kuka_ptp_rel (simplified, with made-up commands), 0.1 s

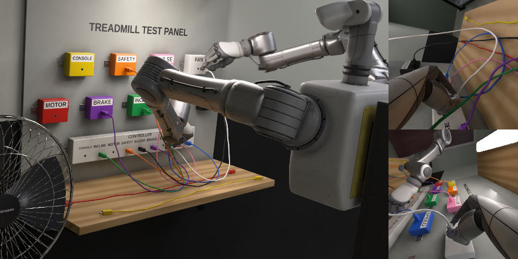R joints 110 69 -123 82 30 33 35, 799 -234 384, 70 27 -67, -3 94 34, 1, tips 17 39 134, 17 63 135, 7 49 67, -11 47 59. L joints 92 28 -112 77 18 -12 38, 794 -91 105, 69 2 -72, -3 100 0, 1, tips 17 -39 134, 18 -63 135, 7 -49 67, -11 -47 60. Torso joints 754. Base. Camera -646 1217 588, 70 -69 -21, -68 -72 10

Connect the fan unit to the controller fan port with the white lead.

R: PTP_REL {A1 -0.22, A2 -0.49, A3 -0.03, A4 -0.92, A5 0.09, A6 0.46, A7 0.12}
R: GRIP(0.5)
L: PTP_REL {A1 0.18, A2 -0.42, A3 -0.40, A4 -0.98, A5 0.62, A6 0.78, A7 -0.16}
L: GRIP(0.0)
